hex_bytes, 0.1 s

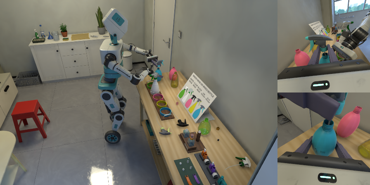R 216 1184 2048, 56 56 61, 73 0 -68, 88. L 206 1048 2037, 44 20 -87, -89 0 -45, 31. Base. Camera 1239, -1 57 82, 100 2 0

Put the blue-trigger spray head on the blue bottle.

8008008008008008005BC7D2805805800800800CDD800800800
